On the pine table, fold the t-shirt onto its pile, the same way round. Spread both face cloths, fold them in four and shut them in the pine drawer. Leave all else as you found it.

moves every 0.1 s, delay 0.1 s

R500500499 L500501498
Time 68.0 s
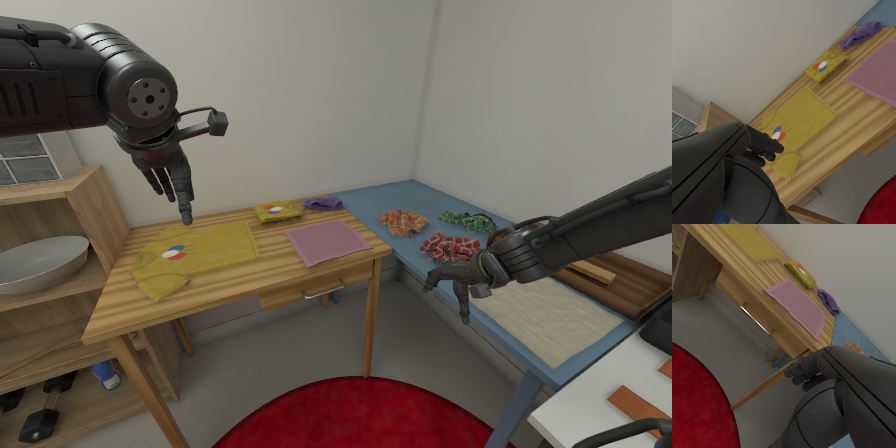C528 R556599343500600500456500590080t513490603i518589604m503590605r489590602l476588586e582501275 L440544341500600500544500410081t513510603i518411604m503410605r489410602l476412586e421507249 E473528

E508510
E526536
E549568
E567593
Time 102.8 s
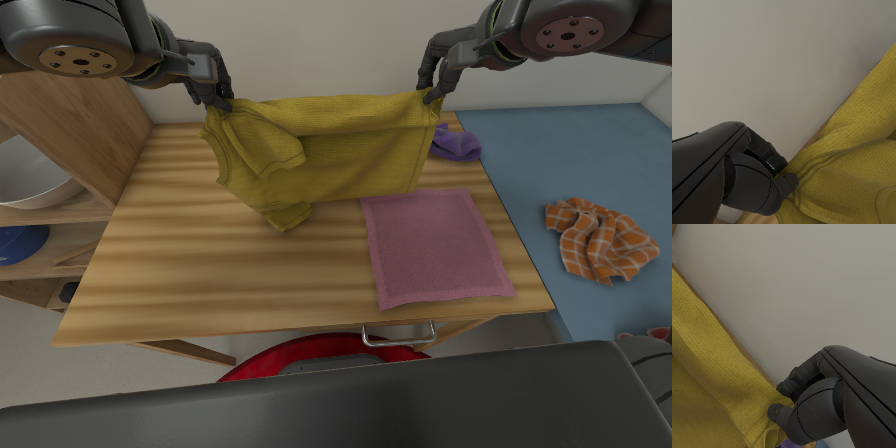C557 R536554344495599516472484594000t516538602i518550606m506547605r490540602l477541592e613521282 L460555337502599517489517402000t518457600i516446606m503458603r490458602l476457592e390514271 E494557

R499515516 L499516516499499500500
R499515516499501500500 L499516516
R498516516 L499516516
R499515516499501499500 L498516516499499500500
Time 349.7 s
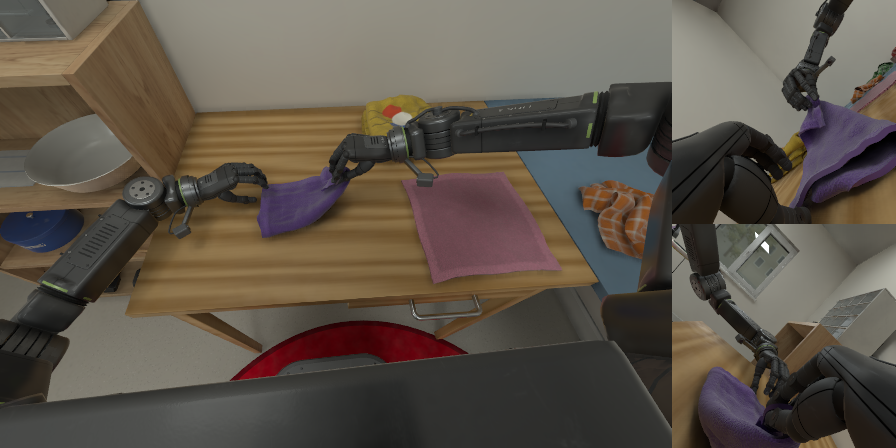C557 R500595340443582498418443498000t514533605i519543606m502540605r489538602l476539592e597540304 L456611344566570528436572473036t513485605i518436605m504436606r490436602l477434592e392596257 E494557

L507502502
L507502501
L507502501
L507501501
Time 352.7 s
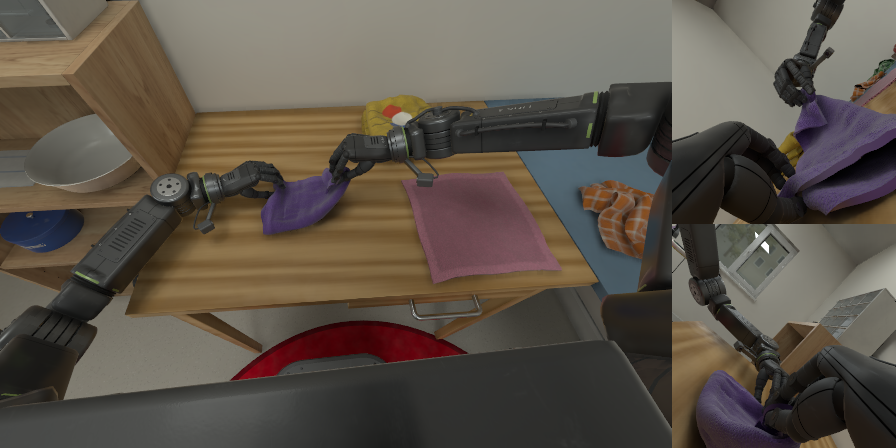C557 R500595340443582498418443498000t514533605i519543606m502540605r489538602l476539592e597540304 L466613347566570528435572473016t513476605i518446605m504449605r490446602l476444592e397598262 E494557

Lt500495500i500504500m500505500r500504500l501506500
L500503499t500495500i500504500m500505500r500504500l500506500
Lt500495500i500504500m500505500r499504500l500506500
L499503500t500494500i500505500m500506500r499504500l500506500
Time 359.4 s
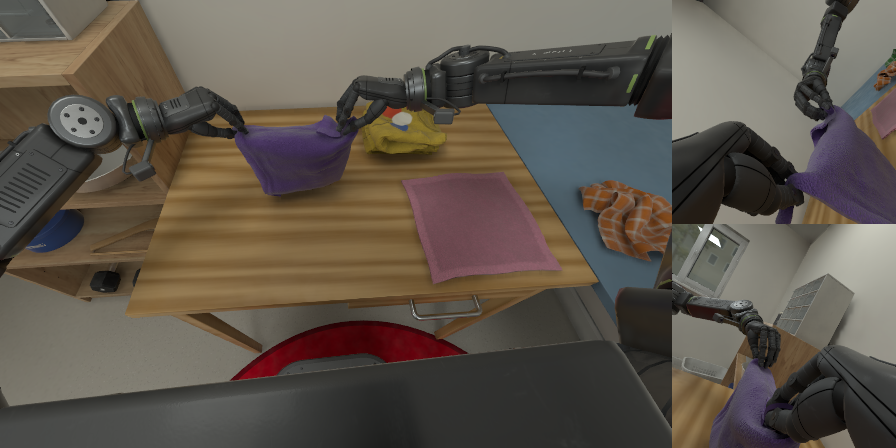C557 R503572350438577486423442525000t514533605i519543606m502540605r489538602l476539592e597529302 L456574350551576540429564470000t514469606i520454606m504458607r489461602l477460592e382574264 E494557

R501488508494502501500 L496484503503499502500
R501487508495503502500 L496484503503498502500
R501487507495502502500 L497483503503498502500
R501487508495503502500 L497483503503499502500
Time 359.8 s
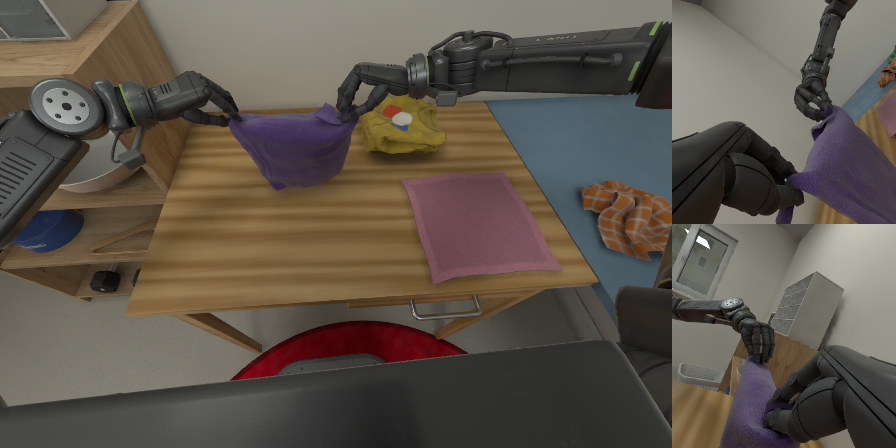C557 R503568353436575482424443531000t514533605i519543606m502541605r489539602l476539592e595527302 L454568351549576543428563471000t514469606i520454606m504458607r489461602l477460592e382572265 E494557

R501487508494502502500 L497484504503499502500
R501488508494502502500e497500502 L497484504504499502500
R501488508495502502500e497500502 L497484504504499502500
R501488508495503502500e497500502 L497483505504499502500
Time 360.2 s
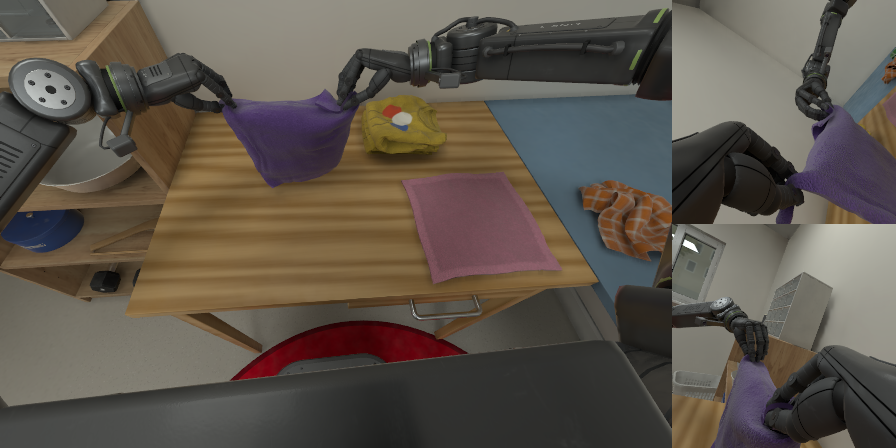C557 R503563356434572479426443536000t514533605i519543606m502541605r489539602l476539592e594526303 L453563353547575547427562472000t514469606i520454606m504458607r489461602l477460592e382570266 E494557

R501487508495503502500e496498502 L497483505503499502500
R501487508494503502500 L496484505503499502500
R501487509494503502500 L496484505503499502500
R501488509495502502500 L497484505504499502500
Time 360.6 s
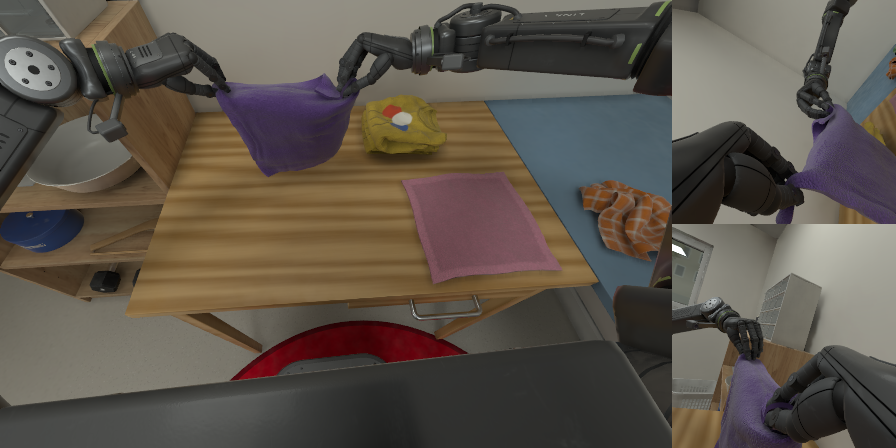C557 R503559358432570477428444541000t514533605i519543606m502541605r489539602l476539592e593526303 L452558354545574550426562474000t514469606i520454607m504458607r489461602l477460592e382568268 E494557

R501488509495502502500 L497484506504499502500
R500488509495502502500 L497484506504499502500
R501488509495503502500 L497484506504499502500
R501489508495503502500 L497486505503499502500
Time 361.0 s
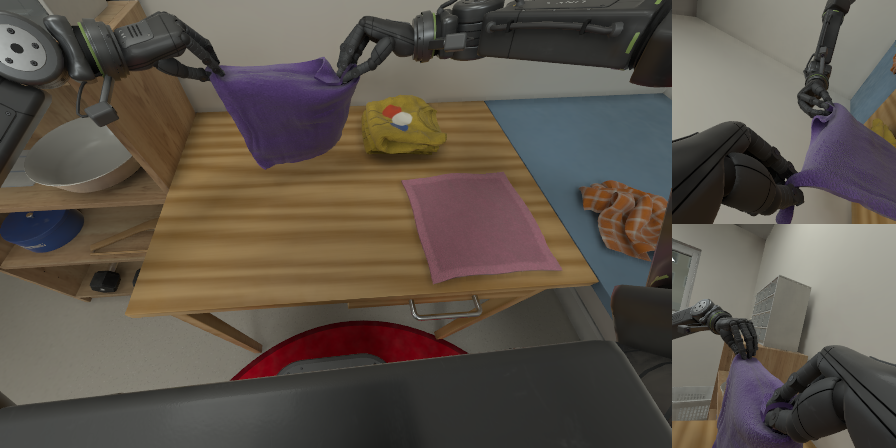C557 R503555362430566474431445547000t514533605i519543606m501541606r489539602l476539592e591525304 L451552357542573553425561476000t514468606i520454607m504458607r489461602l477460592e383566270 E494557

R501490507 L497488504503499502500
R501492505497502501500 L498491503
R501495503 L499493502502500501500
R501497501 L499496501
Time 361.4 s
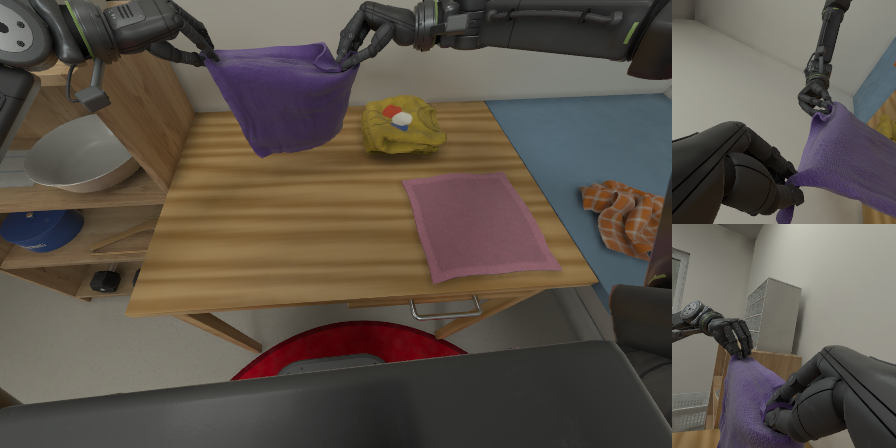C557 R503551364428564473433446551000t514533605i519543606m501541606r489538602l476539592e589524305 L450548359541572556424561477000t514468606i520454607m504458607r489461602l477460592e384564272 E494557

hold
hold
hold
R502501499500500500500
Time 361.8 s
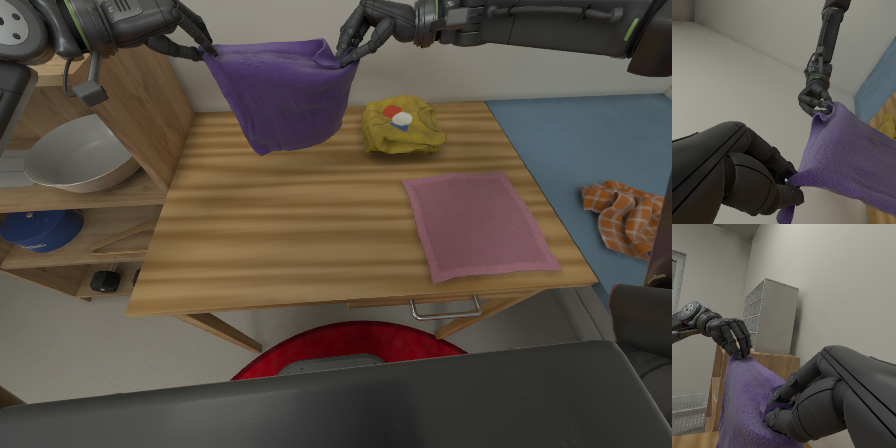C557 R503550365428563473434447552000t514533605i519543606m501541606r489538602l476539592e589524305 L450546360540572557424561478000t514468606i520454607m504458607r489461602l477460592e384564273 E494557

hold
hold
hold
hold
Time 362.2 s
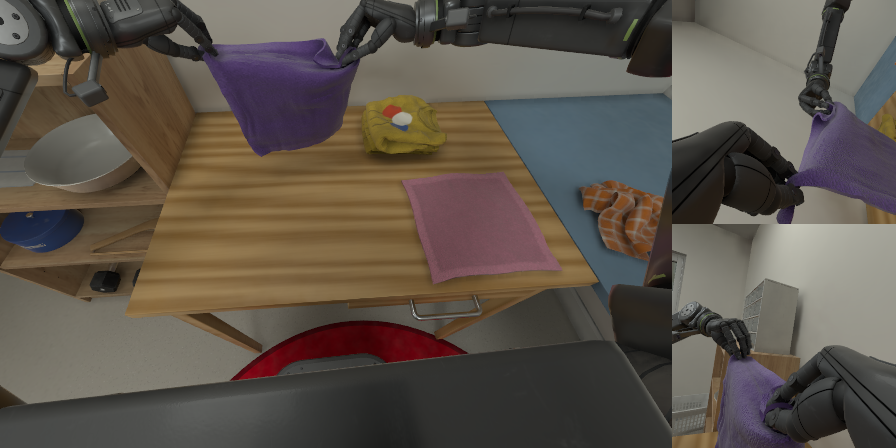C557 R503550365427563472434447552000t514533605i519543606m501541606r489538602l476539592e589524305 L450546360540572557424561478000t514468606i520454607m504458607r489461602l477460592e384564273 E494557

hold
hold
hold
R501500500500502500500
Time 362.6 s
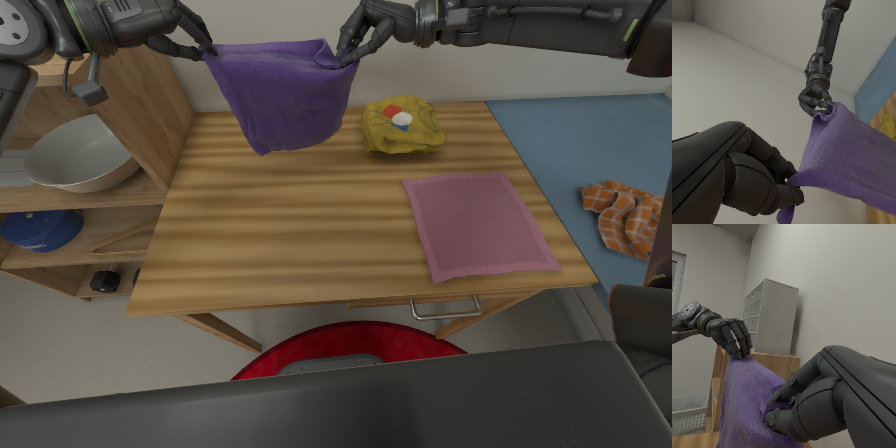C557 R503550365427563472434446552000t514533605i519543606m501541606r489538602l476539592e589524305 L450546360540572557424561478000t514468606i520454607m504458607r489461602l477460592e384564273 E494557

R500500500501503500500 L499500499
R500500500502505499500 L499500501
R500501501503506499500 L498500502499500500500
R499501501503508499500 L498501503
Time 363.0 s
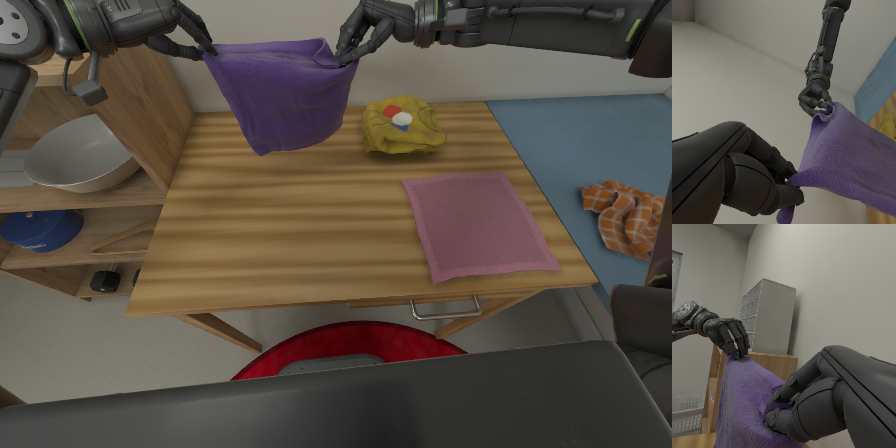C557 R503550365427563475435446554000t514533605i519543606m501541606r489538602l476539592e590524304 L450546360540572557424561478000t514468606i520454607m504458607r489461602l477460592e384564273 E494557

R498501502504510499500 L498501503
R497500502504512498500 L498501504499500499500e502497504
R498500503504512498500 L498500504
R497500502504512498500 L498500504499500499500
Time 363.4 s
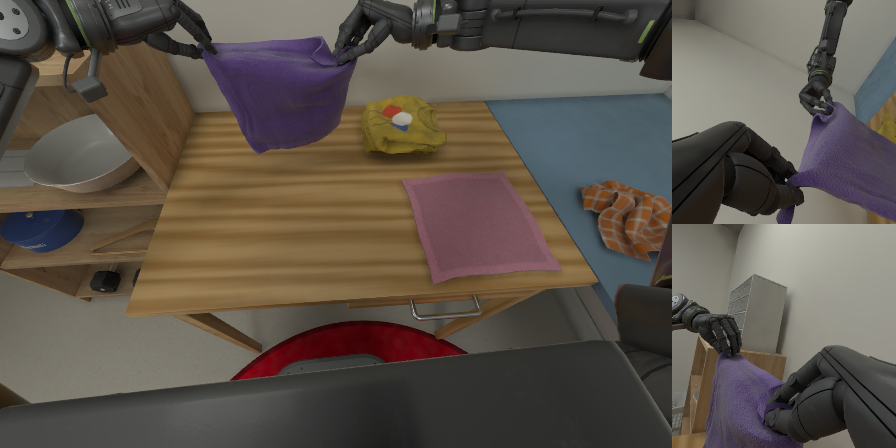C557 R502550367425565485440445558000t514533605i519543606m501541606r489538602l476539592e592523303 L449546361541572556424561477000t514468606i520454607m504458607r489462602l477460592e385564274 E494557

R497500502505512498500 L498500504499500500500
R497500503504512498500 L498501504499500500500
R498501503504512498500 L498501504499500500500
R497501503504512498500 L498501504
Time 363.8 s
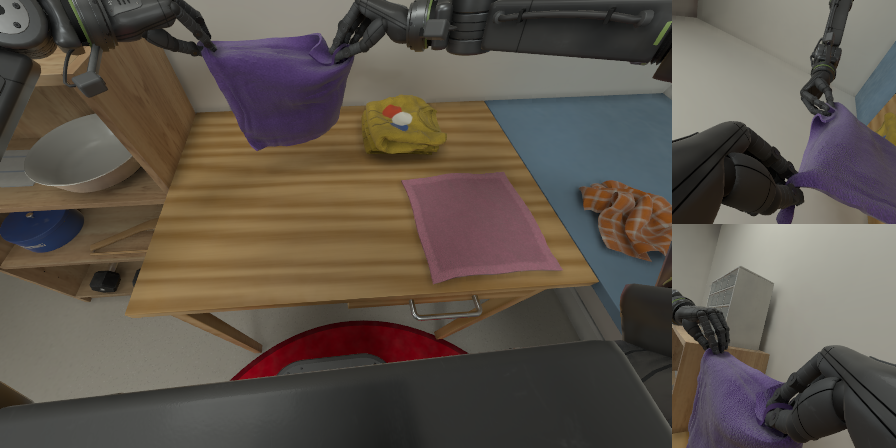C557 R501550368426567497447443563000t514533605i519543606m501541606r489538602l476539592e594523301 L449546363541573555424561476000t514468606i520454607m504458607r489461602l477460592e386563276 E494557

R497501502504512498500 L497500504499500499500
R497501502503512497500 L498500504
R498500502503512497500 L498500504
R498500502503511497500 L498500504
